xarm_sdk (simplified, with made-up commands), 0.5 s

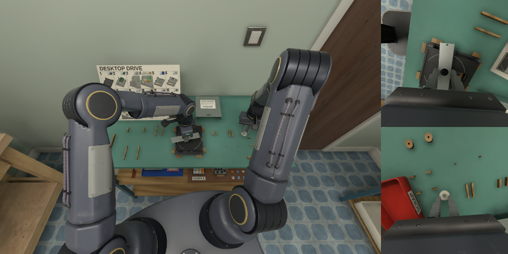R 417 -424 40, 0 0 -100, 42 91 0, 16. L 443 -100 70, 0 0 -100, 100 -3 0, 31. Base. Head -15 54. Camera 44 -20 722, 56 -15 -82, -26 -97 0
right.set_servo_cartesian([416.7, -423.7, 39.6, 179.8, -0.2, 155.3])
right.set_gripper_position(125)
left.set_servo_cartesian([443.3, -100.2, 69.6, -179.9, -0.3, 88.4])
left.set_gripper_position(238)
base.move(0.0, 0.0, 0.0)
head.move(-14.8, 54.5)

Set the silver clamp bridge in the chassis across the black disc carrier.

right.set_servo_cartesian([416.7, -423.9, 39.6, 179.8, -0.2, 155.3])
left.set_servo_cartesian([443.1, -117.6, 58.8, -179.9, -0.2, 75.6])
left.set_gripper_position(0)
